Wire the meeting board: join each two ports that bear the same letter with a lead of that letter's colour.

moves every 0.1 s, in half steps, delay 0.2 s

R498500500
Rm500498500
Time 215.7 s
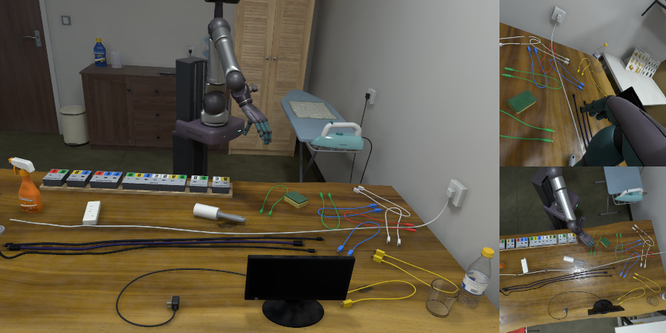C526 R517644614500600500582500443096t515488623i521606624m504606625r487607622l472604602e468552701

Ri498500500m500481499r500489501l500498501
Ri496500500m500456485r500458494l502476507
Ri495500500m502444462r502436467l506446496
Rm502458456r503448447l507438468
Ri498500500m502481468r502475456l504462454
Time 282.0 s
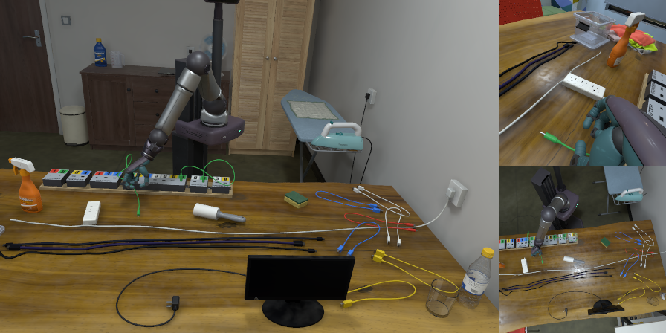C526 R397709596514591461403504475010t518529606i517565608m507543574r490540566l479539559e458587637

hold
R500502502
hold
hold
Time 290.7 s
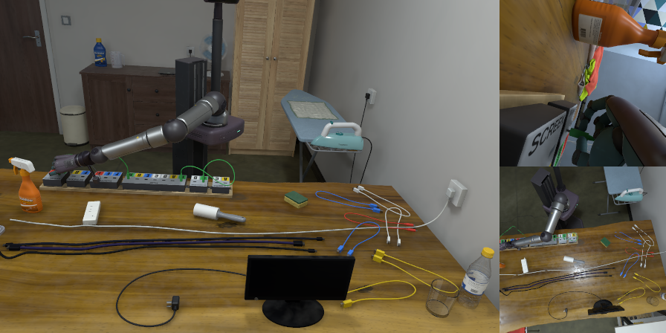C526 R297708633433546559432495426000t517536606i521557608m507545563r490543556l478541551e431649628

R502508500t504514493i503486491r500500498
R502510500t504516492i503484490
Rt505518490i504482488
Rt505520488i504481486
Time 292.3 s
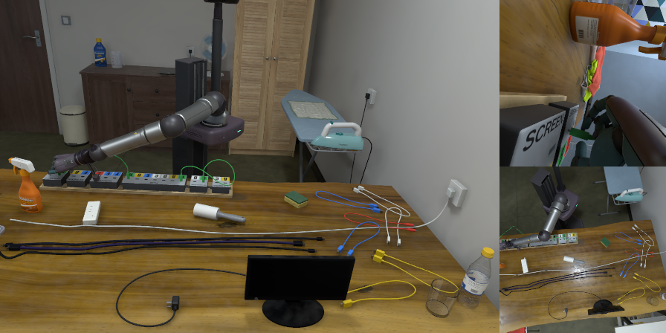C526 R297708633438557555432497427011t517528606i517565608m507544568r490541560l478540553e426638630

R498478500478498469500m500500502l501500504
R498478498483498479500m500500503l500500502
Rm500500503r500500502l500500502
hold
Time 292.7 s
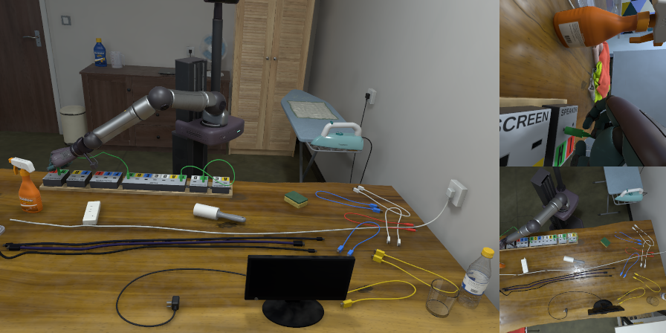C526 R297705633450573546432499427009t517530607i518564608m506544572r490540564l479539558e411614644

hold
Rr500500501
hold
hold
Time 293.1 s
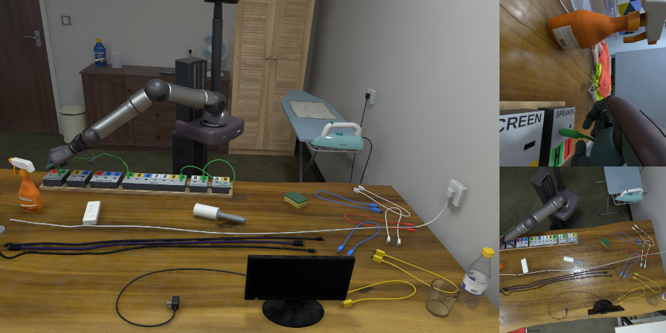C526 R297705633451575545432499426009t517530607i518564608m506544575r490540566l478539560e409612647

hold
R504500502
hold
hold
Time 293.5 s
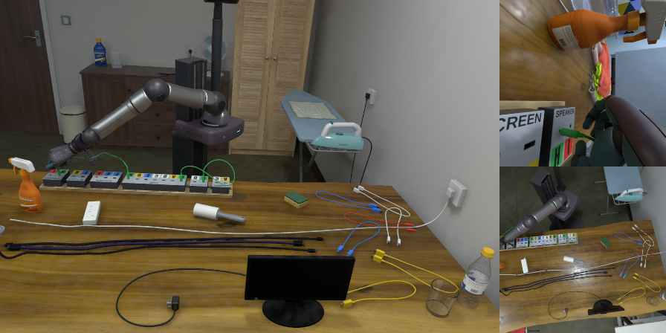C526 R297705633451575545432499427009t517530607i518564608m506544575r490540566l478539560e409612647

hold
Rm500500499
Rt501505500i501495500
hold
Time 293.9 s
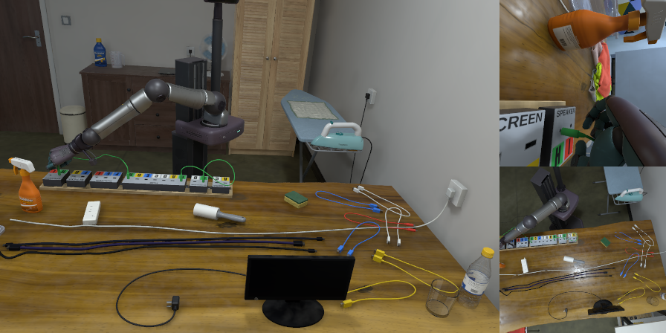C526 R297705633451575545432499427009t517530607i518564608m506544575r490540566l478539560e409612646

R500496500i500495500
Ri500495500m500500501
Ri501495500
R502498502t500501500i501495500
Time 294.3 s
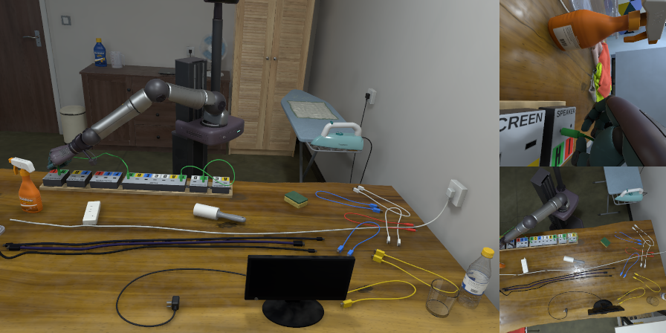C526 R297705633451575545432499427001t518535607i518558608m506543574r490540566l478539560e409612647

Rt500503500i501495500
Ri500495499
Rt500502498i500497498m500500499
R502502500t501509494i502491494m500500497r500500498l501500498
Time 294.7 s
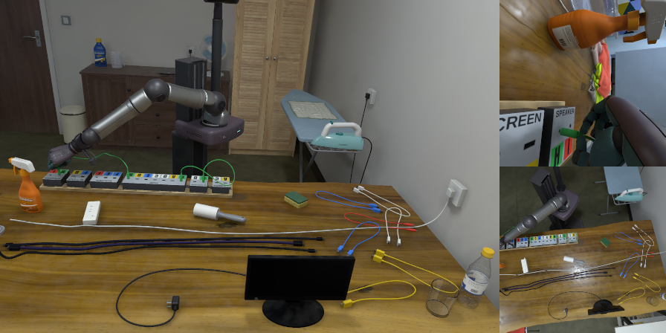C526 R297705633451575545432499427000t518536607i519554609m506543575r490540566l478539560e409612647

R502504500t502516490i504485490r500500497
R504508500i502486491m500500497l501500497
R506514502t501517490i501484489m500500497r500500497
R506516502i503484489m500500497r500500497l501500497
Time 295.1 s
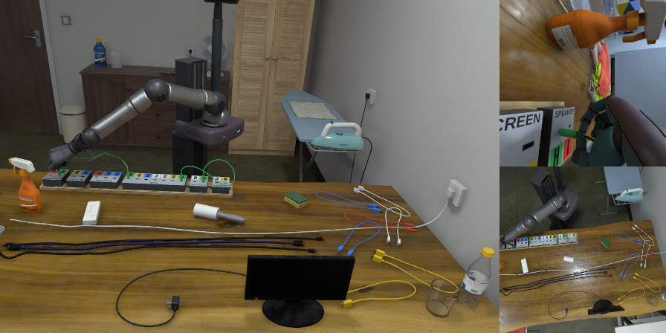C526 R297705633451575545432499427000t518537606i519553608m506544572r490540564l479539557e409612646

R506520504m500500497r500500497
R506524504m500500497r500500497l500500498
R504526506m500500497r500500497l500500498
hold
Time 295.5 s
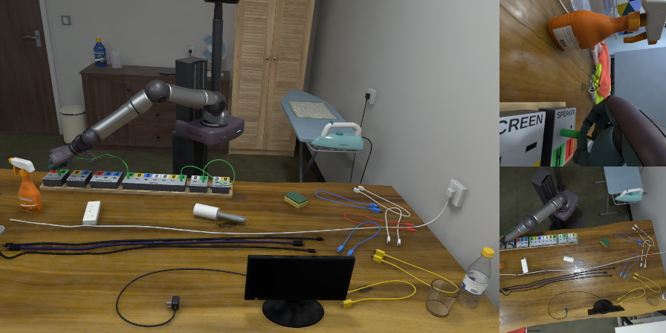C526 R297706633450575544432499427000t518537606i519553608m507544568r490540560l479539555e410614645

Rm500500497r500501498l500501498
hold
hold
R504510502t502514492i503487491
R504496500t500501498i500501497m500500504r499500503l500500503
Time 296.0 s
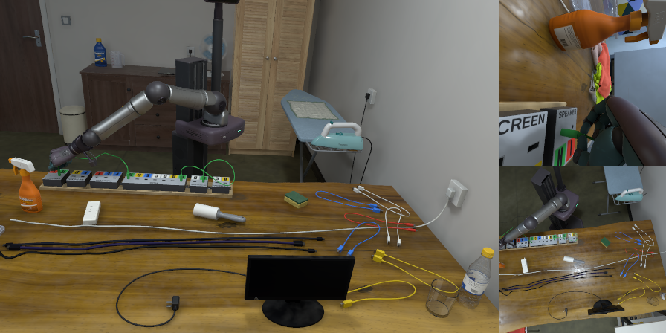C526 R297706633450575544432498426000t517537606i519553608m507544564r491540558l479540552e410614645

R515468489t499486501i498518500m500500509r500499504l500499503
R531434474t498480501i497524500r500500508l500499506
R544390462t498480502i497522501e528402529
R552368459t499489500i499510500m499500503r500501503l500500504e531386546
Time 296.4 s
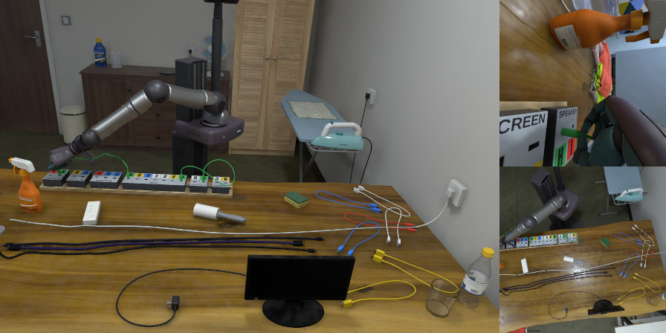C526 R298704632451575545432499427007t517531606i518562607m507543570r490540561l478539555e411609646

R546350463t500496500r500500501
R538352470m500500501
R525394481
R514448491
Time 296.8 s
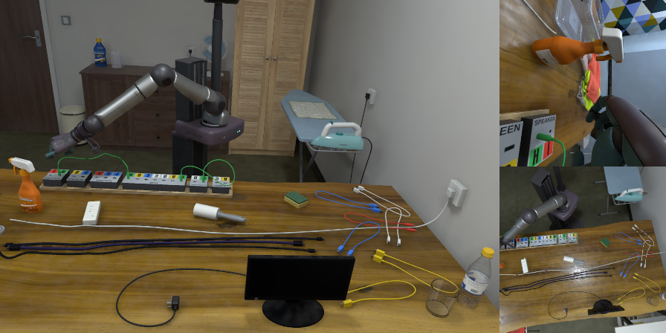C526 R306681625450575545432499426030t516516607i516578608m506543574r490540565l478539559e417589655

R506488498
hold
hold
hold
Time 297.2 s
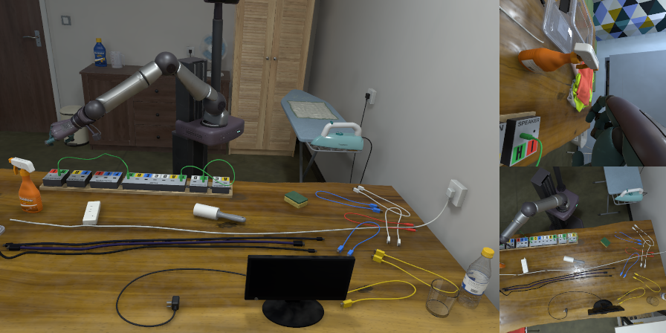C526 R308671623451575545432499426030t516516607i516578608m506544574r490540566l478539560e418586658

R502498502 B505502497
B513506491
B523512483
B532516477
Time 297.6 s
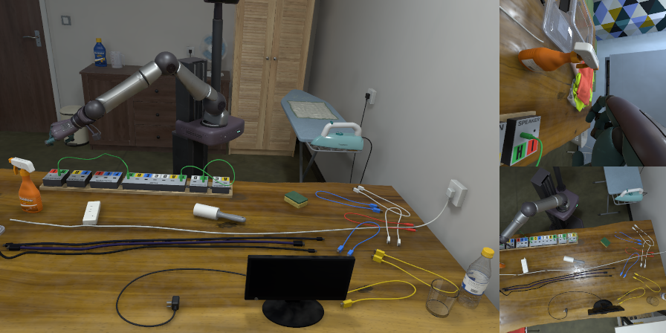C526 R309671624451575545431499427030t516516607i516578608m506544574r490540566l478539560e419585658

B541520471
B548522466
B554525462
B559527459
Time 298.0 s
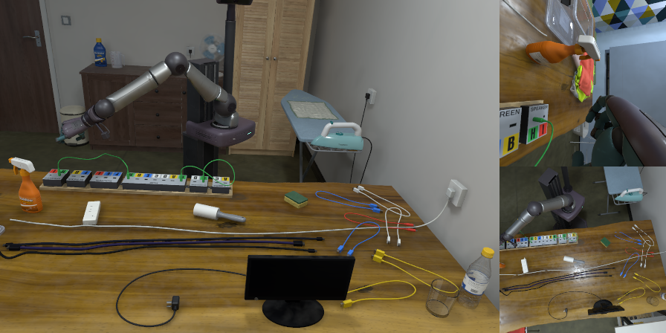C526 R320671633455575549426499433030t516516607i516578608m506544574r490540566l478539560e433585658

B562528457
B563529455
B563529455
B562528456
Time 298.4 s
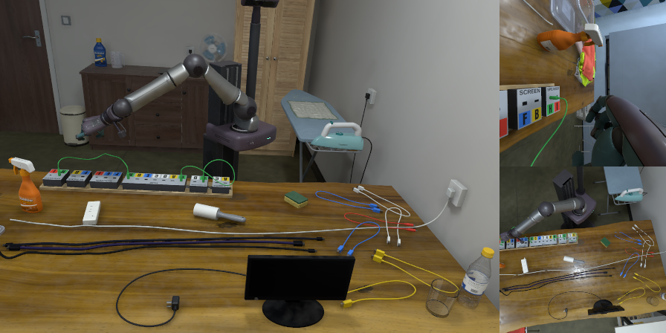C526 R339671645462575554418499443030t516516607i516578608m506544574r490540566l478539560e453585656

B559527459
B554525462
B548523466
B542519470
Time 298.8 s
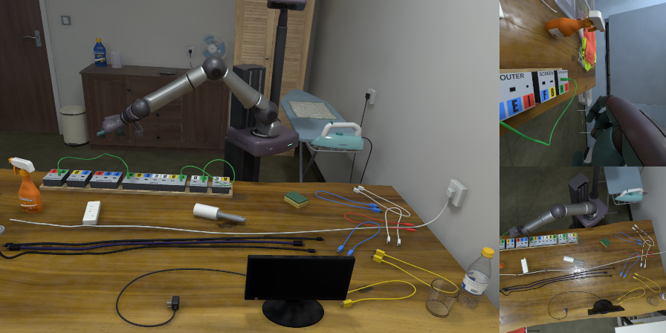C526 R358671654468575559412499453030t516516607i516578608m506544574r490540566l478539560e473586651

B534516476
B524512482
B514508489
hold
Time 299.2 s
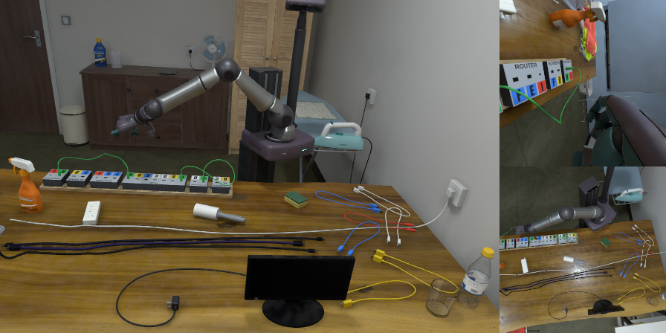C526 R371671658473575561408499461030t516516607i516578608m506544574r490540566l478539560e484586647

hold
hold
hold
hold
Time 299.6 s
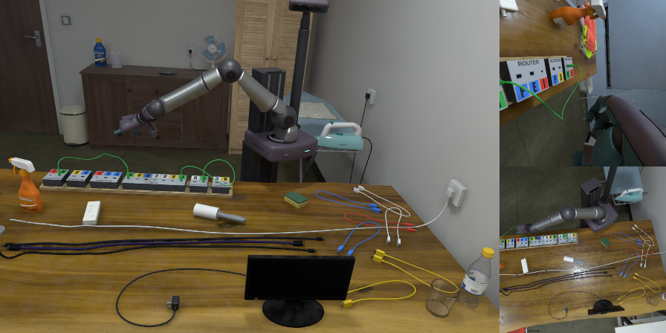C526 R371671659474575561408499461030t516516607i516578608m506544574r490540566l478539560e485586646

hold
hold
R502496500t500501500i500499500
R504482500502498500500t501512499i501488500
R512468495506494498500
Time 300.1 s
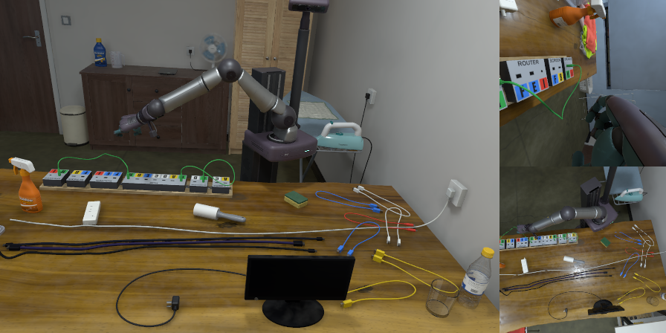C526 R371671659473575561408499461030t516516607i516578608m506544574r490540566l478539560e485585646

R533456486517480489500t501507500i500497500
R557456475529466482500t500500499i500500499m500500499r500500499l501500499
R576470466539452476500t500497500i500498500m499500500r499500500l501500500e549448513
R586494461545448476500t500497500i500498500e548454501
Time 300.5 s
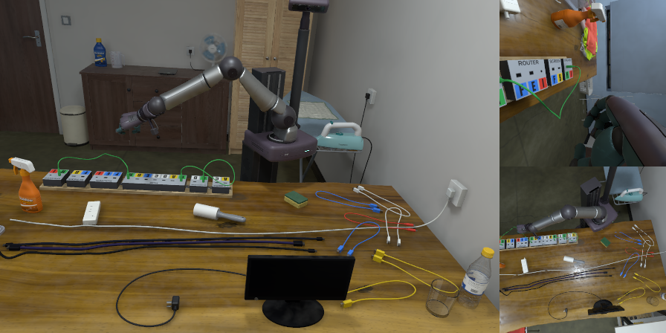C526 R374666658472572564411505455015t517526607i517569608m506544574r490540566l478539560e489580650

R594512457547446475500t500501499i501494498m500500499r500500499l500500499e548460495
R602522456547444475500t500504500i500498500m500500501r500500501l500500501
R612524454547444477500
R620526452547444479500t500502500i500499500m500500501r500500501l500500501
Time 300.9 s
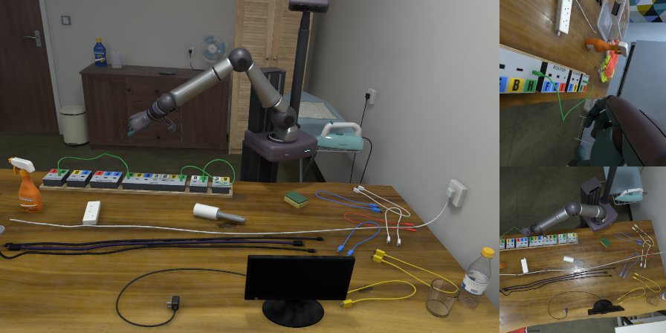C526 R388664651460558571432532434015t517524606i518566607m506543573r490540565l479539559e498572649

R627526447547444481500t501505499i501494498m500500497r500500497l500500497
R633526447547444481500t501500500i500498500m500501500r500500499l500500499
R641526444547444483500t501504499i501496499m500500498r500500498l500500499e566470490
R645526444547444483500t500499501i499503501m500500502r500500502l501500502e562474495
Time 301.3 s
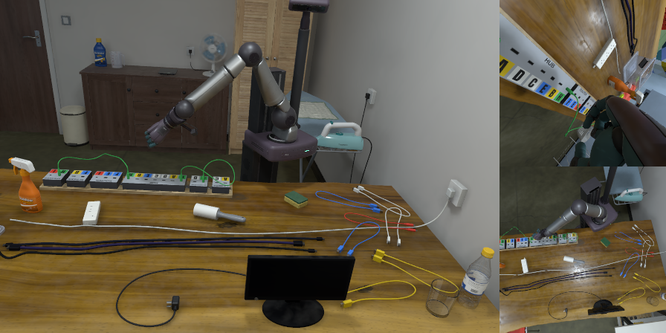C526 R411669641439542567466562430008t517529606i518562606m506543572r490540564l478539558e510566645

R645526444547442485500
R643526446547442485500
R645526444545442488500
R647526442545444488500
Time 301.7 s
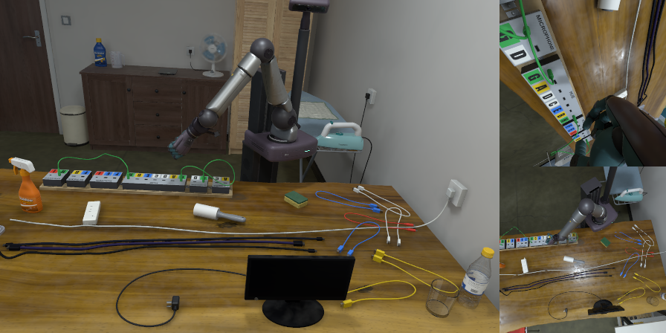C526 R433672632423532555492581442010t517529606i518565607m506543574r490540566l479539560e521561644

R647526444546444490500
R645524444546444492500
R645524446546442492500e529500478
R645524444546442492500e525504473
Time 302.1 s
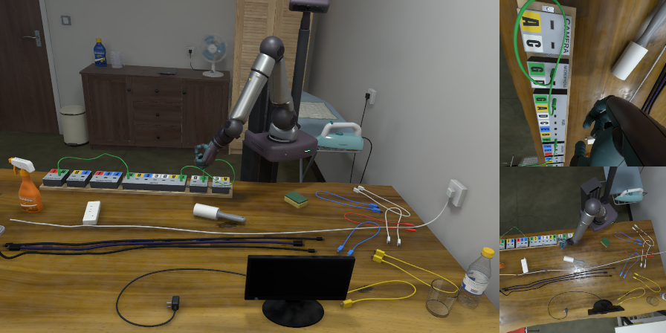C526 R458677620409525532515594468011t517529606i517565607m506543574r490540566l479539560e529560641

R647524444544444492500e524508465
R647524442544444494500e528514456
R645522442544446496500e529520448
R645524444544446496500e529526440
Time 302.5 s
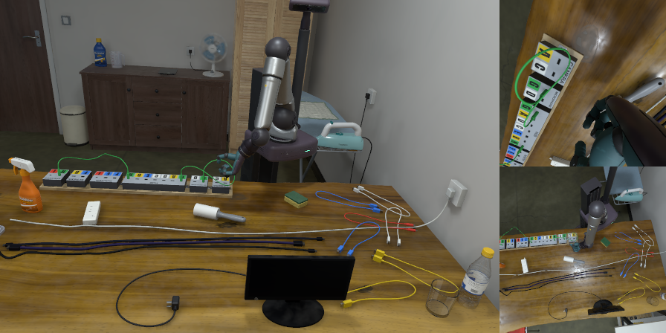C526 R484681609403524505525597502011t517529606i517565607m506543574r490540566l479539560e534561636

R643522444544444496500e531530436
R643524444544442496500e533534434
R641524442544442498500e536540432
R639524442544442500500e540546430
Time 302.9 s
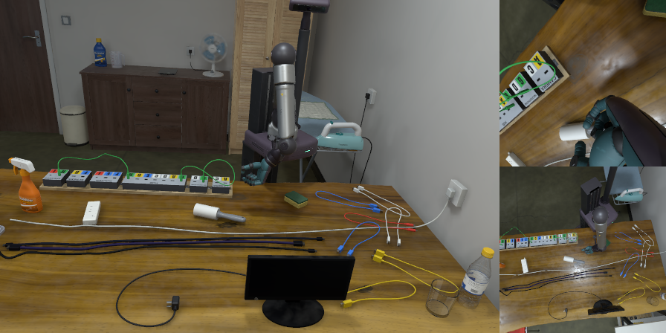C526 R513686596408530476519590540011t517529606i517565607m506543574r490540566l479539560e539566625

R639524442544444500500e544552430
R639526442546442500500e546556431
R637528443546442502500e550562433
R635528443546442502500e555566437
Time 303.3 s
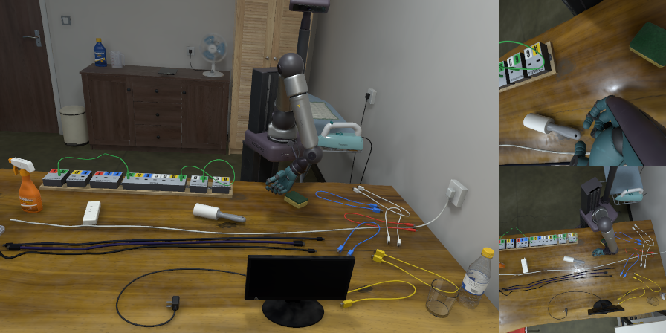C526 R536690586418539457503577564011t517529606i517565607m506543574r490540566l479539560e547575613

R635528443544442504500e559570441
R633530441544442504500
R633534441546442504500
R627536443544444506500
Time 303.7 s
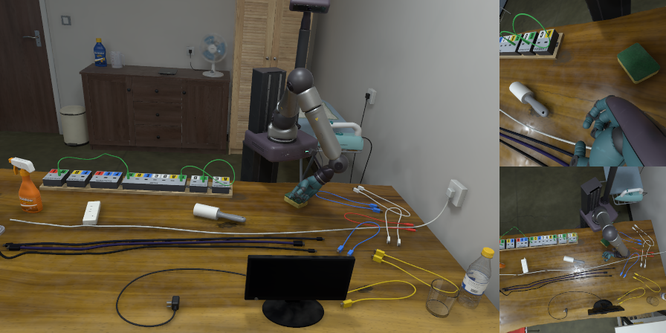C526 R561696575436552444476556579011t517529606i517565607m506543574r490540566l479539560e557587602

R608534452538452506500
R582528464530460504500
R547516479518476501500
R520506491508488500500
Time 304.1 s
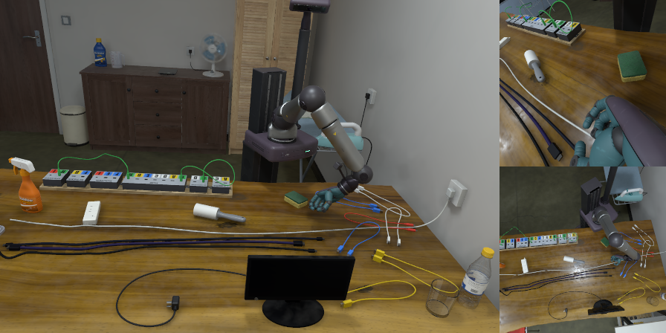C526 R583702566452566441449534579011t517529606i517565607m506543574r490540566l479539560e568599596

R502500500502496500500
hold
hold
R498500500
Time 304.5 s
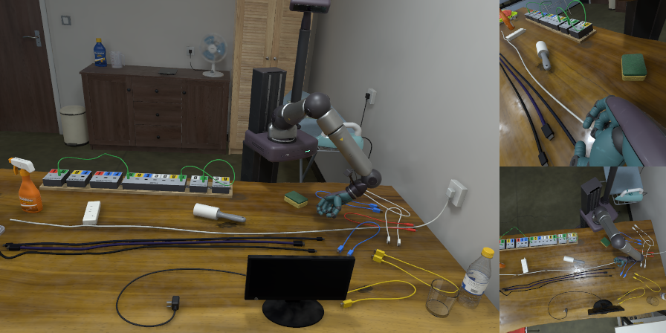C526 R587704564457569442442529577011t517529606i517565607m506543574r490540566l479539560e570601595

hold
R498494500
R498480502e496486496
R498462502e496468496
R498448502e498454496
R498444500e500448500
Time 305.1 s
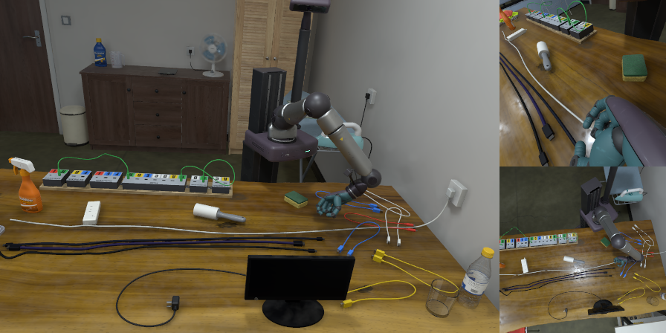C526 R587702564457569442442529576011t517529606i517565607m506543574r490540566l479539560e569598595

R498448500e502452500
R498462500e502464498
hold
hold
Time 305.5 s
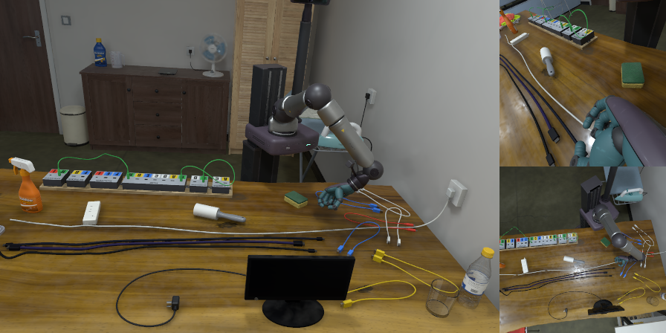C526 R587693564457569442442529577011t517529606i517565607m506543574r490540566l479539560e569590595

hold
hold
hold
hold
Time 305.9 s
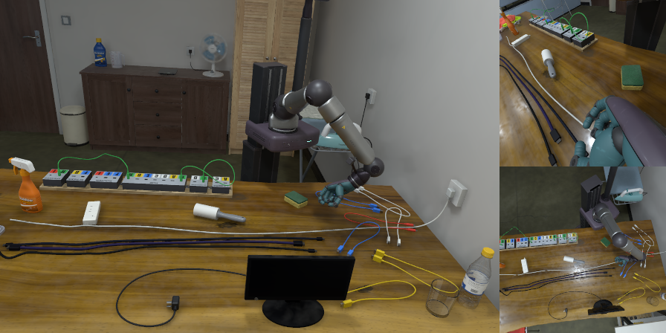C526 R587692563457569442442529577011t517529606i517565607m506543574r490540566l479539560e569589595

R537522484516482503500
R574548466532462506500
R600578455545448510500
R596590455545446510500
R576594464536454508500
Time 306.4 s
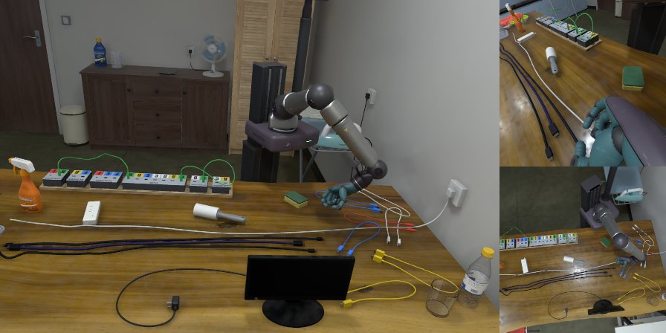C526 R595697560463575445432518571011t517529606i517565607m506543574r490540566l479539560e577599593

R553588473526466507500
R529560486514480503500
R512530495
hold
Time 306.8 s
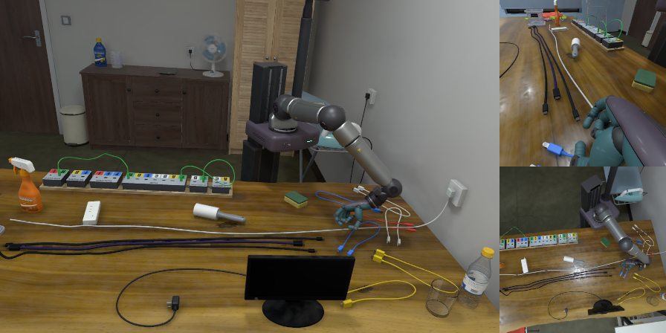C526 R609713554472584454415501553011t517529606i517565607m506543574r490540566l479539560e588616593

hold
R496498500500500500500
hold
R496500494
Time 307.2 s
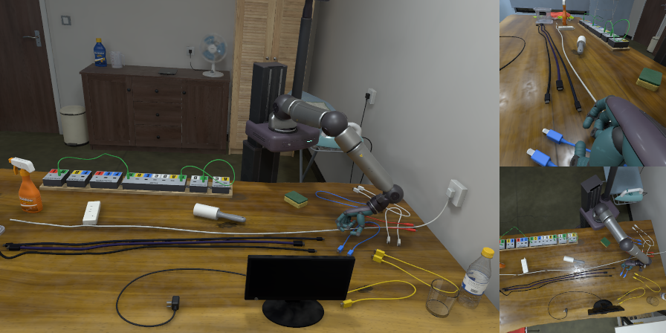C526 R610716554473585454414500551011t517529606i517565607m506543574r490540566l479539560e589617593

R482508471e486518493
R467520448
R467538450
R478550469
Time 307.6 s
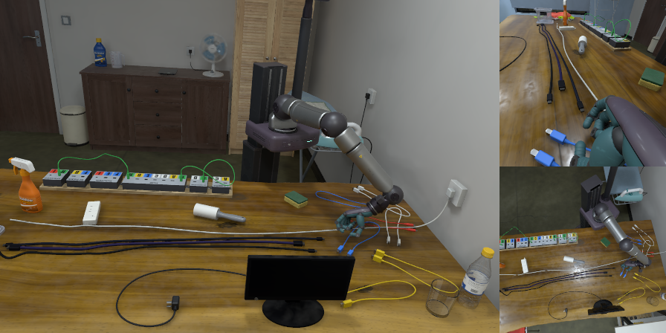C526 R607717549473585455414500551011t517529606i517565607m506543574r490540566l479539560e587620592

R491552490500498500500
R496540498
R496524496
R491510490
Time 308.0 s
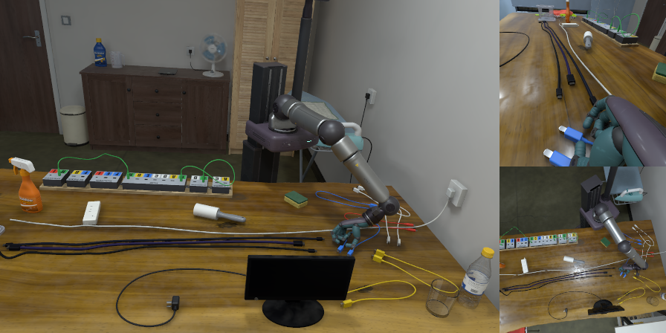C526 R605726545473585455414499551011t517529606i517565607m506543574r490540566l479539560e588627592

R489504489
R487502487
hold
hold
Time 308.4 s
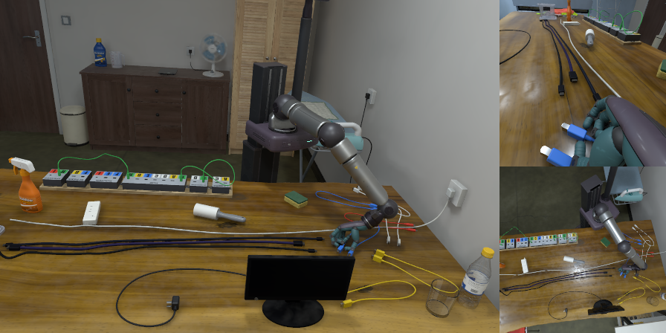C526 R604727543473585454414500551011t518528606i517565607m506543574r490540566l479539560e587628592

hold
hold
Rt500505500i501495500
hold
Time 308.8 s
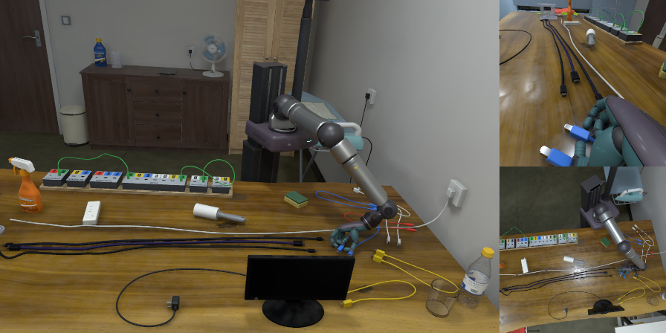C526 R603727543473585454414500551011t518528606i517565607m506543574r490540566l479539560e587629592

hold
Rt500503500i500495500
Rt499500500i500495500
Rt500498500i500499500
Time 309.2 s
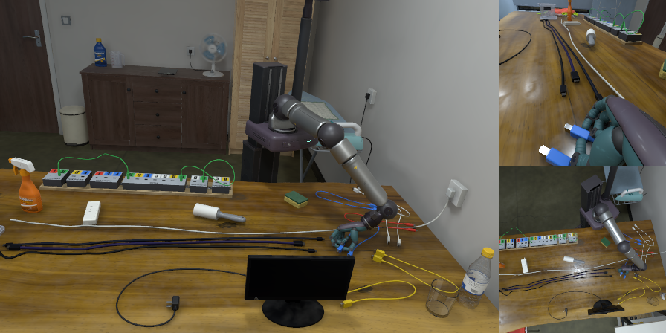C526 R603727543473585454414500551004t518533607i518560608m506543574r490540566l479539560e587629592

Rt500502498i500497498m500500499r500500499l500500499
Rt501506497i501494497m500500497r500500497l500500497
Rt500507497i501493497
Rm500500497r500500497l501500497
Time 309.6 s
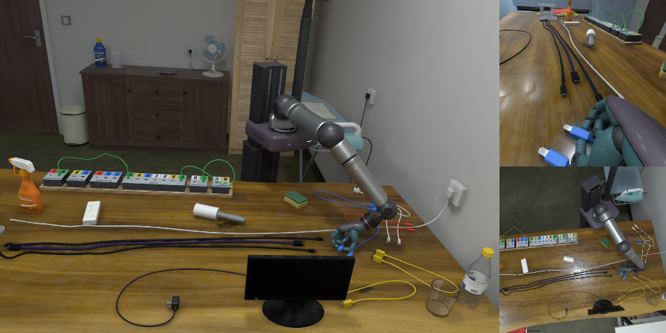C526 R603727543473585455414500551003t518533606i518558607m506543573r490540565l479539559e587629592

Rm500500497r500500497l501501497
Rm500500497r500500497
Rt501506497m500500497r500500497l500500498
Rm500500497r500500497l500500498
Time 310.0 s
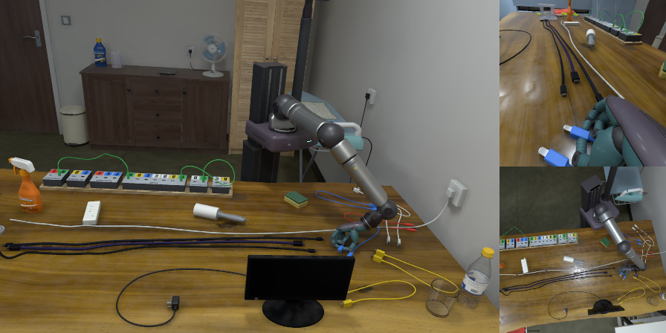C526 R603727543473585455414500551002t517533606i518558608m506543569r490540561l479540555e587629592

hold
Rm500500497r500501498l500501498
R496500500
R494500500
Rm500501498r500501499l500501499
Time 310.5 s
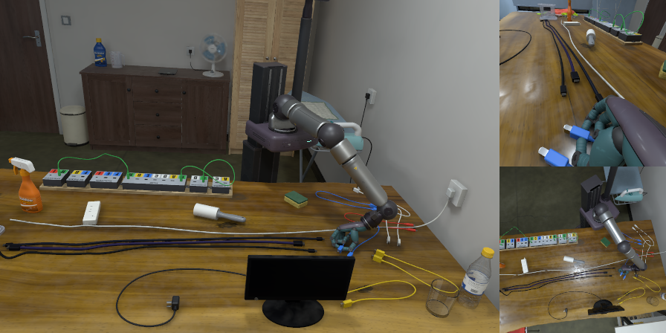C526 R603727543473585455414500551002t518533606i518558608m506543565r490540558l479540553e587629592

R494500502
hold
Rm500501499r499501499
hold
